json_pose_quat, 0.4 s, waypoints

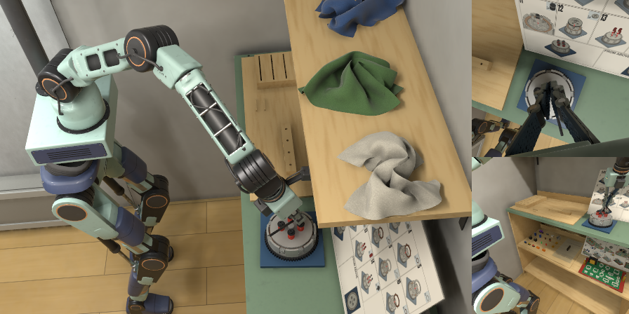R 574 -386 984, 32 18 -93, 49 -87 0, 4. Base. Camera 476 -1106 2109, -2 63 -77, 99 -8 -9
{"arm": {"position": [0.574, -0.386, 0.984], "rotation": [0.049, -0.951, -0.247, -0.182], "gripper": 0.004}, "base": [0.000, 0.000, 0.000]}

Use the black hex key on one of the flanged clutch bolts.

{"arm": {"position": [0.572, -0.382, 0.982], "rotation": [0.009, -0.982, -0.045, -0.185], "gripper": 0.000}}
